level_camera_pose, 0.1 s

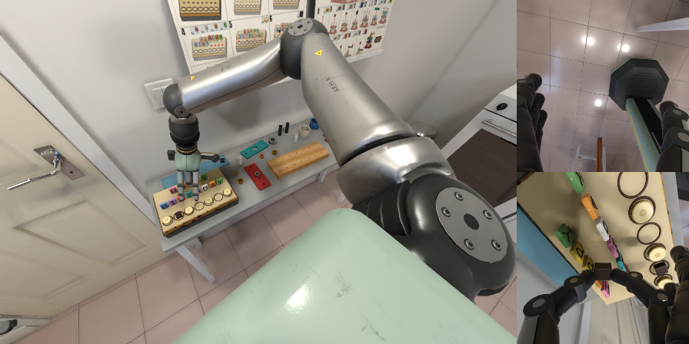R -238 535 407, -18 98 -2, 13 1 -99, 15, tips 0 -17 145, 23 80 144, 0 15 146, -23 79 144. L -480 401 -48, 0 100 0, 80 0 61, 126, tips 0 76 145, 23 -74 147, 0 -74 147, -23 -74 147. Base. Head -37 51. Camera 661, 0 77 63, 100 0 0
R440634352482598498513501401015t500500500i500500500m500500500r500500500 L380600238500600500580500561126t500500500i500500500m500500500r500500500 B500500500 E500500

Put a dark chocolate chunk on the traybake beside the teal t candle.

R445637340480598492538500408000t500508498i500499500m500488496r500498501
